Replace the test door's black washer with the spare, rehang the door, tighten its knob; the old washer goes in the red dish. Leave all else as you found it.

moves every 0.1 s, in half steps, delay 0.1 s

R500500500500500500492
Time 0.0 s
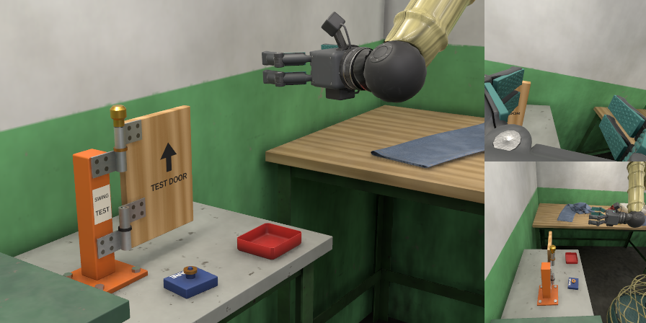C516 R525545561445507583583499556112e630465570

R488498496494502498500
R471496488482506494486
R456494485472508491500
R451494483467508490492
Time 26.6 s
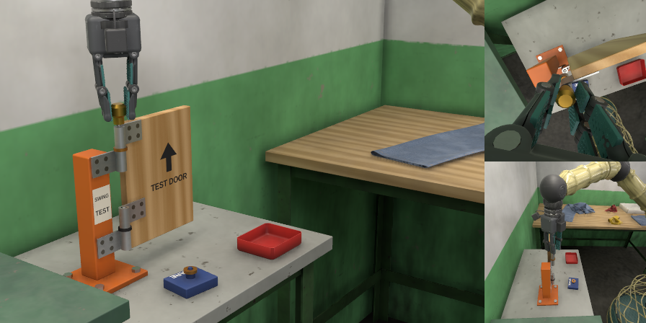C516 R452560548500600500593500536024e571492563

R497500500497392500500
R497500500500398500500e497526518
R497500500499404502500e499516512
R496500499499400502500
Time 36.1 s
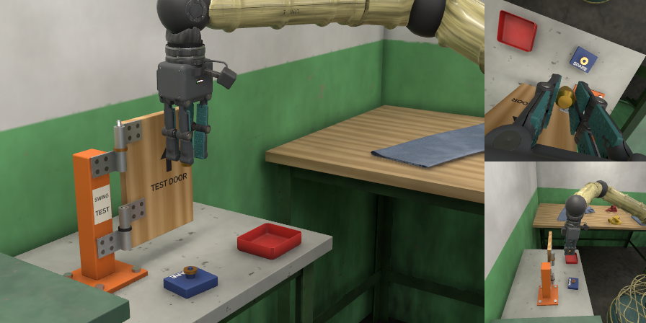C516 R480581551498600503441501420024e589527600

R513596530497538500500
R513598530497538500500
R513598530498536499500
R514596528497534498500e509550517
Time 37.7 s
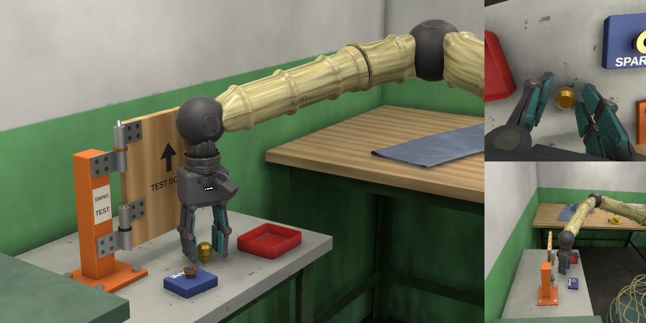C516 R485627563500600500409500459044e594548608

hold
hold
R498472499500502500503
R500442500500504500504
R502414501494512501500
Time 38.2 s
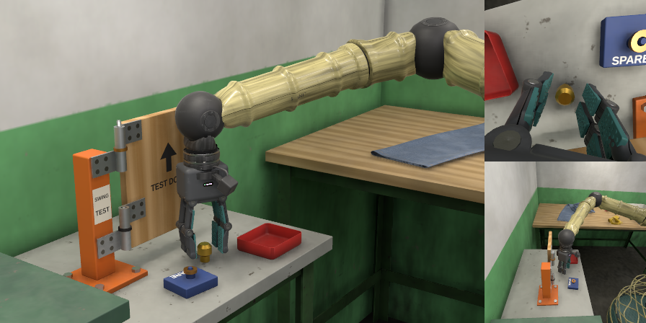C516 R484623563500600500408500460048e594547608

R505400504489520502500
R505392506486528502500
R504390508486532502500e529468505
R504392505485534504500
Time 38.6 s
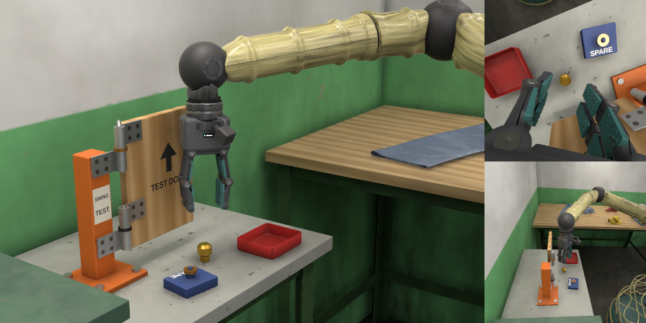C516 R485602564498600492403496476048e599538608

R505392506485534504503
R505392506483534502500
R502390507483532502500
R502394507484532501500
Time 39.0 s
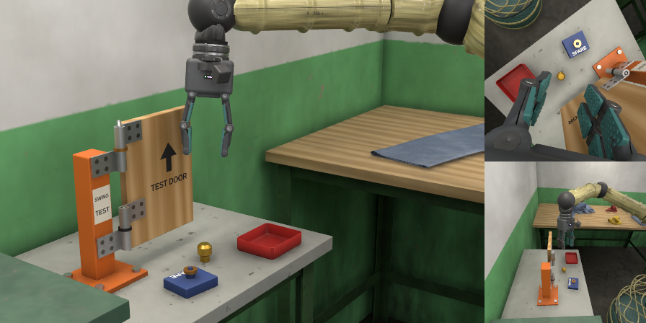C516 R486578565492598482400492502051e606531609

R501398508486534502500
R493410510485534504500
R483428512483534502500
R467452517484534501500
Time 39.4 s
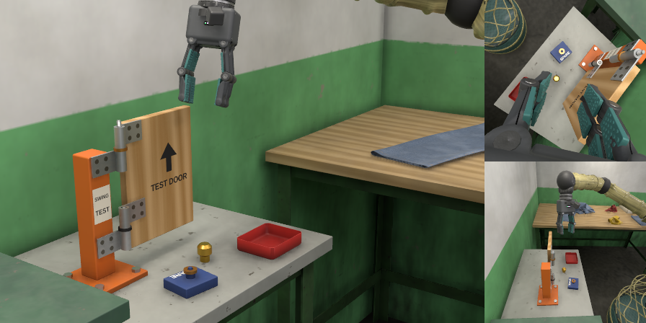C516 R486557567485595473404492528051e610523608

R453474519486534499500
R437506523486532499500
R429530527487530500500
R437538523490524500500
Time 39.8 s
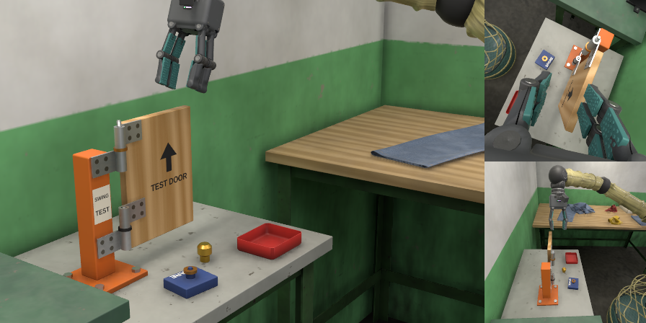C516 R475554572478592467414498551051e606522606

R455532516494516501500
R478518506
R493506502
hold
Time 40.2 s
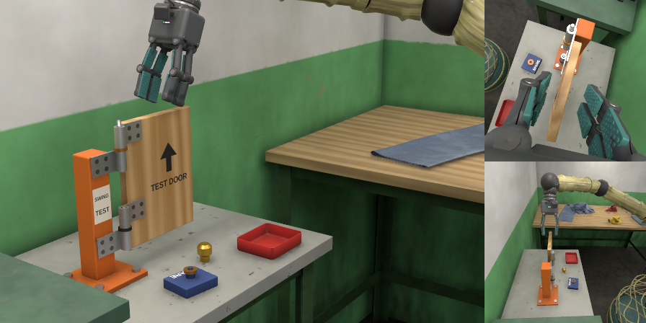C516 R466559575475591466419500559051e599526605

R500500500500500500500
hold
R500502497500500500496
R496518492
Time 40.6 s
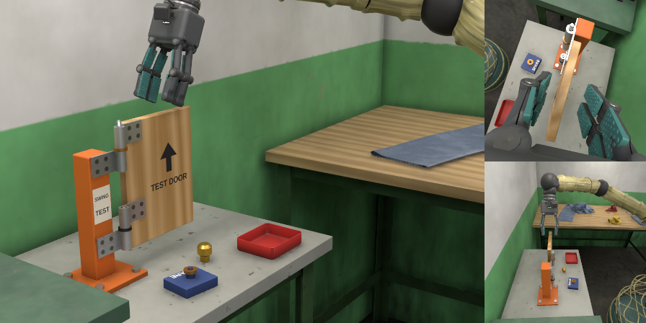C516 R466559575475591466419500559051e599526605

R492534487500500500490
R488546483
R488548483500500500496
R491544483
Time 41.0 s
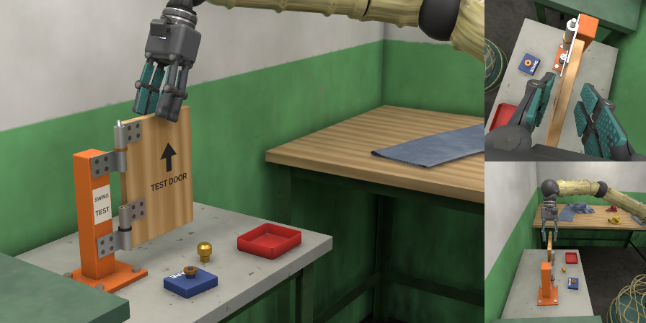C516 R464567572475591466419500559038e598528605

R492536484
R494522491
hold
hold
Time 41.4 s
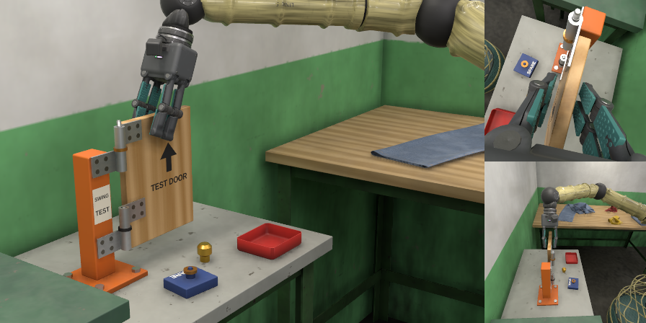C516 R463573570475591466419500559036e596532605

R500498500500500500464
hold
hold
R501500498
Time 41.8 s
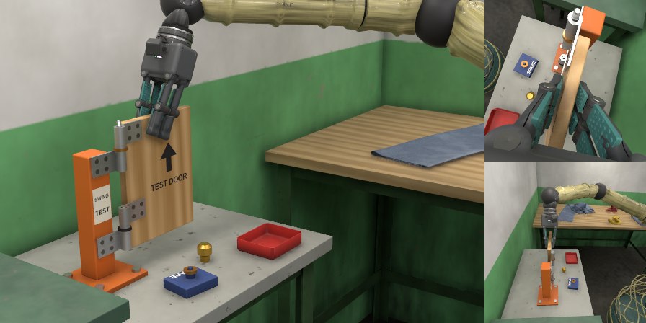C516 R463573570475591466420500559016e596532605

hold
hold
R501476498
R501452498
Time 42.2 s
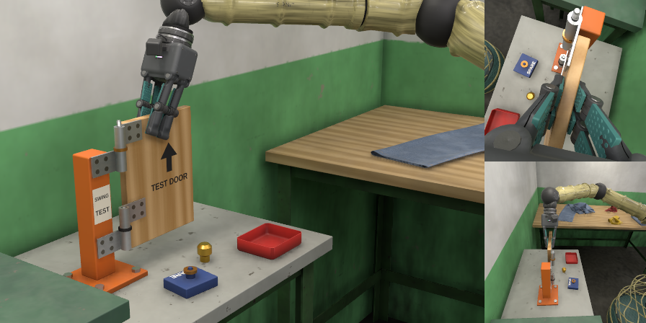C516 R463573570475591466420500560016e596531605

R501430498
R501428498
R500446500
R502472504
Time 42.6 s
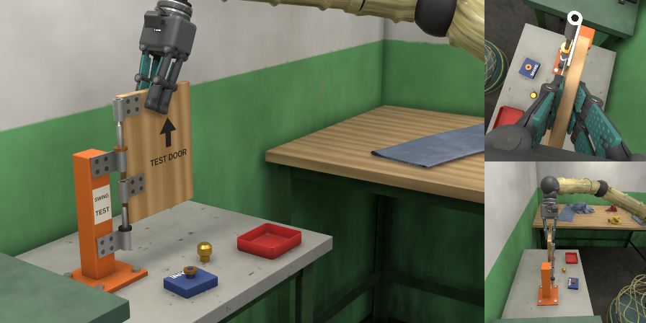C516 R463560570475591466419500559016e596526603

R514490518
R523496535
R511510551
R488530559
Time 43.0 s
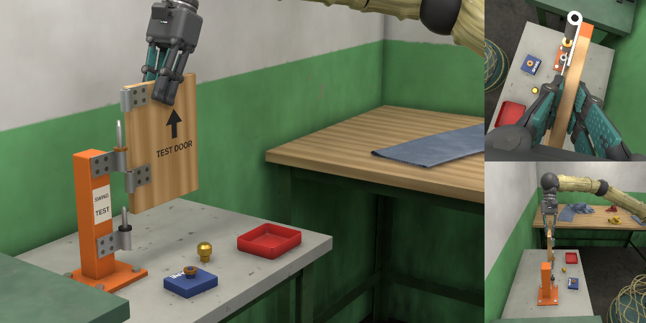C516 R466559575475591466419500559016e598526604

R464548558
R452556554
R448554551
R452554546
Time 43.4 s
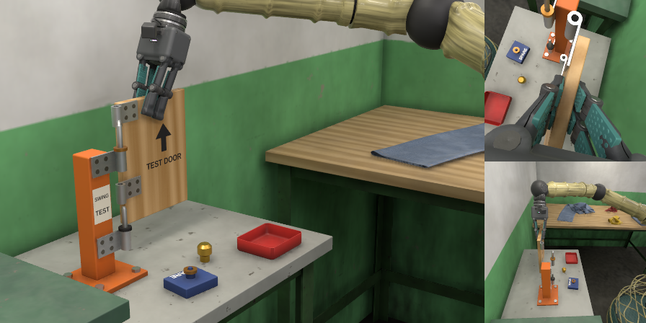C516 R458570588475591466419500559016e593532604

R466550532
R481546518
R494534508
R499524502
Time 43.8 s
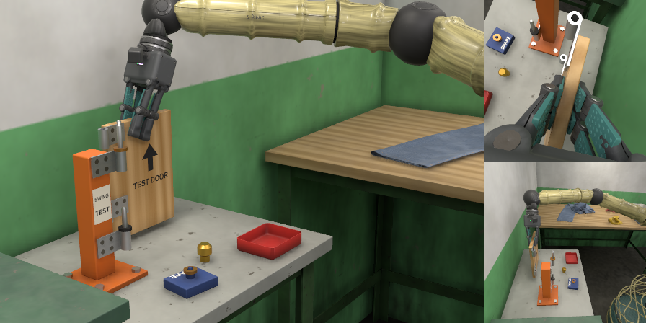C516 R451581594475591466419500559016e585539602

R500510497
R501502498
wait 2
R500496500500500500500
hold
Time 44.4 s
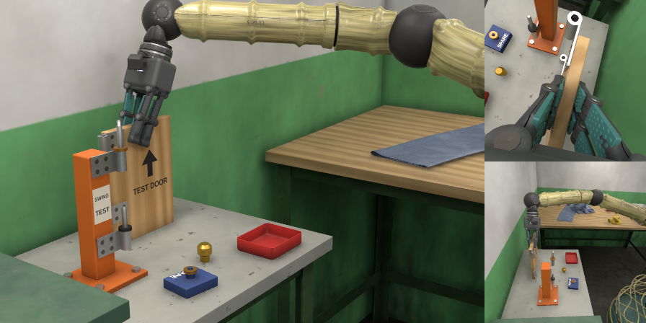C516 R451583594475591466419500559016e585541602

hold
hold
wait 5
R501498498500500500510
hold
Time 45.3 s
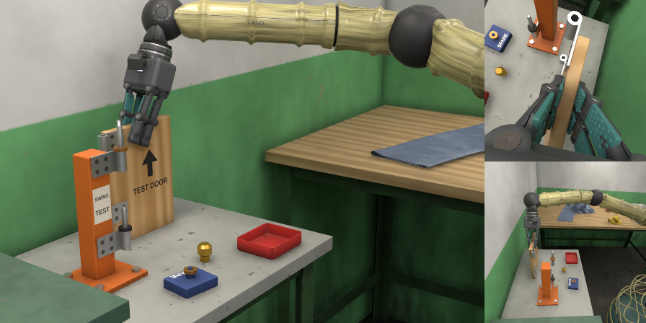C516 R451583594475591466419500559016e585541602

R500500500
R500504500
R501506498501500498510
hold
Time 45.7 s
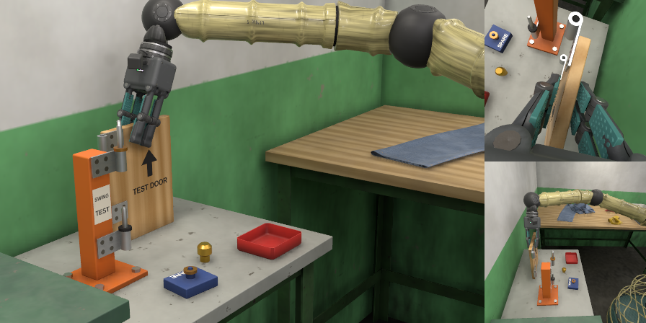C516 R451583594475591466419500559026e585541602

hold
hold
hold
hold
R505476506500500500503
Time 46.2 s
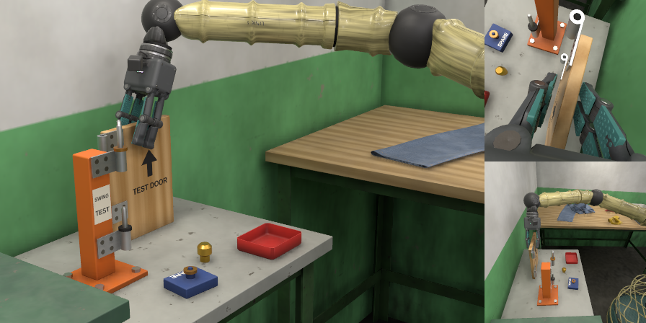C516 R451584594475591466419500559036e585541602

R512452517500500500505
R517434523
R523432520499502502500
R528444496496508509500
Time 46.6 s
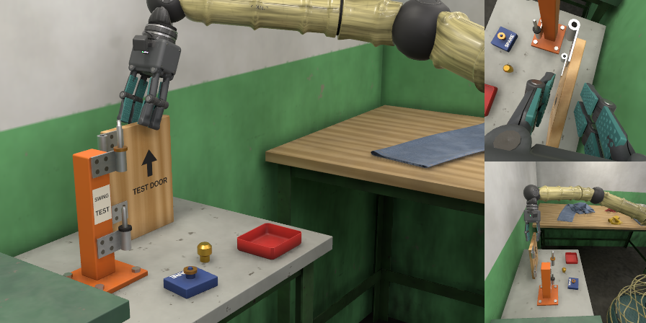C516 R454573598475591466420500560041e586537602

R536462469492516517500
R540482450490520523500
R538498441489522524497
R530514435487522523500
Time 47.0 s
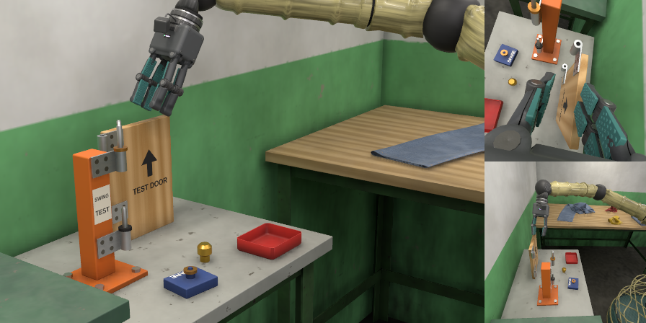C516 R462566591459585466428493569041e602534608

R524526433485520524500
R515542434483520525500
R506556436482520524500
R497568438480518523500
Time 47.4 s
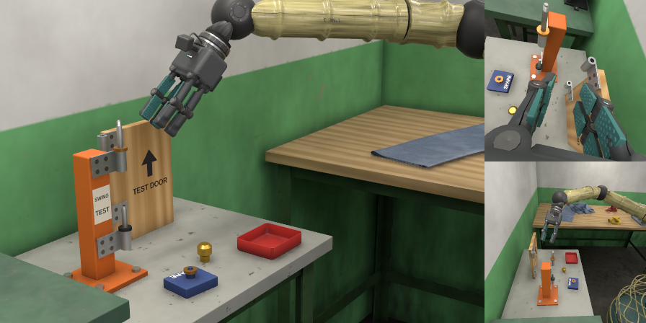C516 R466573577440572466442490581038e618539615

R493574437479518524500
R491580436479518524500
R492576438480516523500
R493562450485514519500
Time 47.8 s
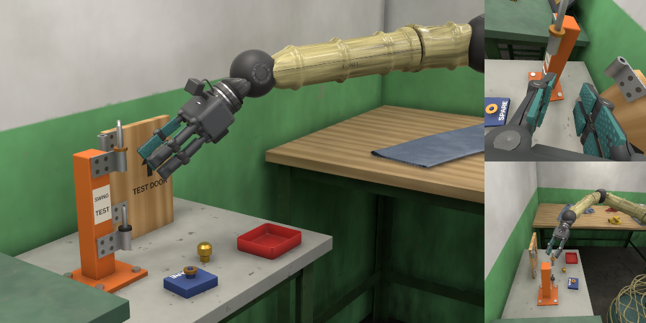C516 R465589564424556466455494589038e623546618

R496546462489510514500
R497536468490508513500
R497538468490508510500e497554508
R497540468490508510500e497598510
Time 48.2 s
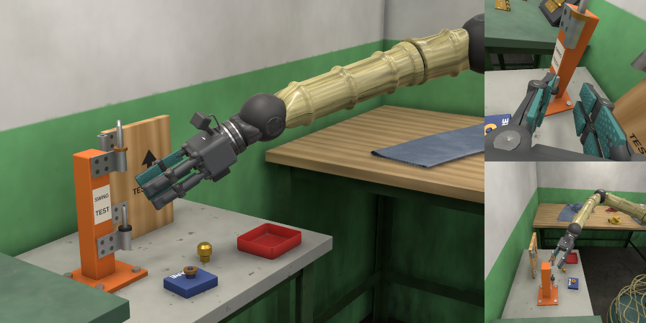C516 R464599556416544468463497593038e622546617

R496538472492508511500e503612510
R498520483494506508500e502576504
hold
hold
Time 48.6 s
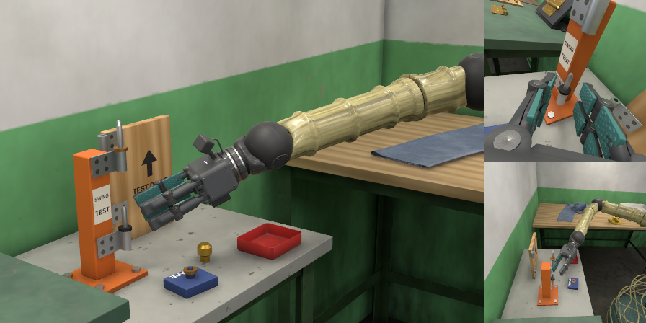C516 R463605552413538470467500594038e622565619

hold
hold
hold
R484506495
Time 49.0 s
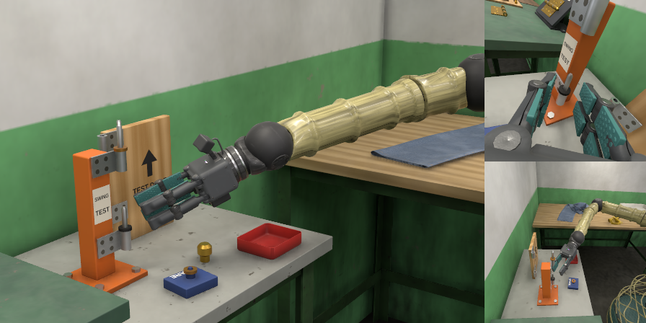C516 R463605552413538470467500594038e622566619

R467512490500500500497
R461514488
R464510488
R470504490
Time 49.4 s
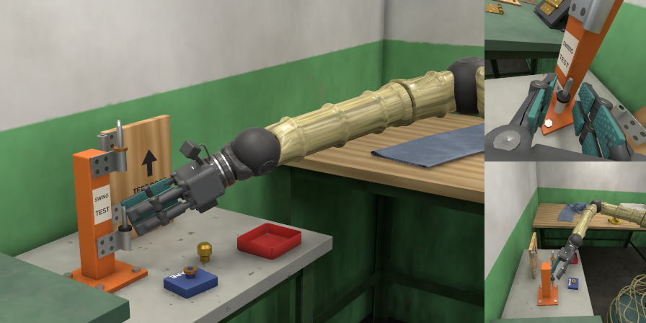C516 R457607550413538469467500594035e616567618

R474502491
R486500495
R497500498
R500500500
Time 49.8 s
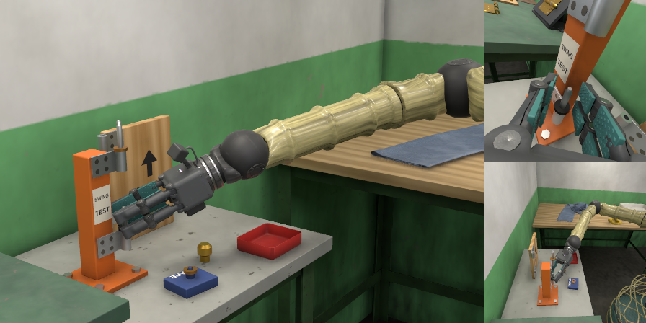C516 R453607548413538470467500594035e611568616

R500500500500500500465
hold
hold
hold
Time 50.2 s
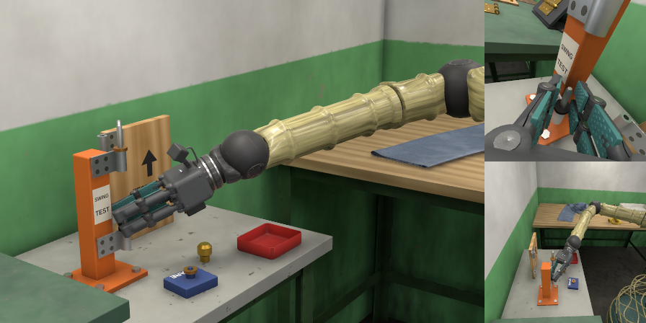C516 R453608548413538469467500594021e611568616

hold
hold
R498478499
R498458499
R501444498
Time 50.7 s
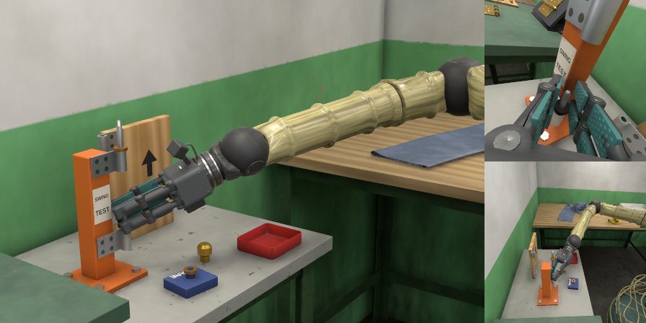C516 R452605549413538469467500594021e611567616

R501444498
R500460500
R503480500
R522492507
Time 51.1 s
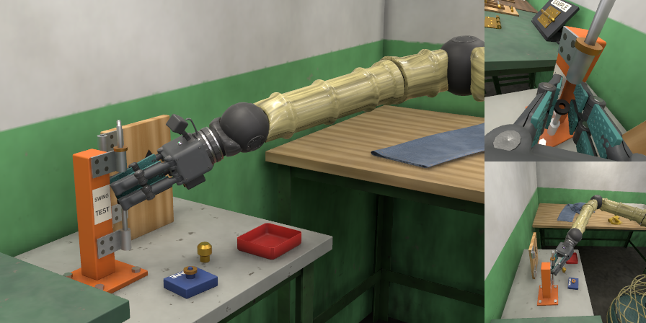C516 R453595548413538470467500594021e611557616

R549498517
R575510530500504493500e574500518
R588522536502510484500e582492517
R591534542504514478500
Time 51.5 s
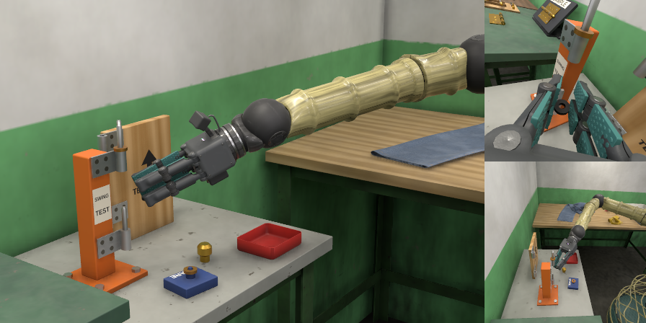C516 R465596553413541472470501595021e621557619

R590540543504518475500
R590542543503518472500
R590544543505518471500
R590544543505520471500
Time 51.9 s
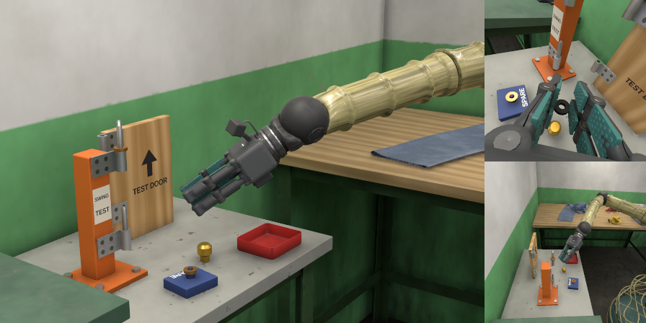C516 R484605563419556484482503598021e638553621

R590544543505520471500e560488500
R590544543505518471500e554494498
R586542543503518472500
R572534534503516477500
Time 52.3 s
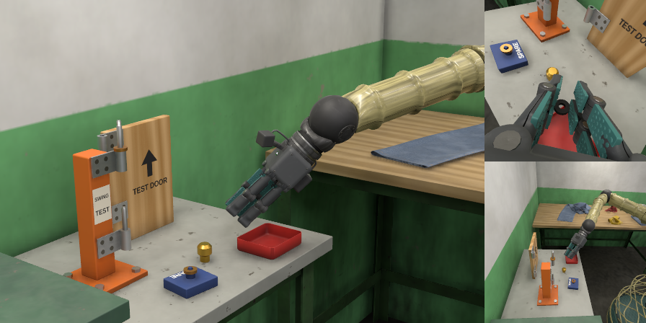C516 R504614573430572497497502600021e651551621

R553526526502512481500
R528514513501506488500
R506504505
R499500502
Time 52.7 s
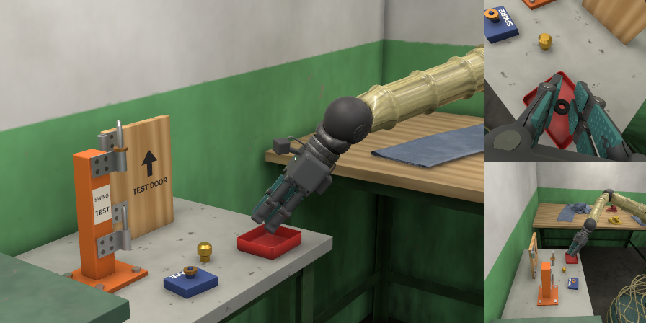C516 R513619577438578502504501600021e658550621

R500500500501500498500
hold
hold
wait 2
R499512502
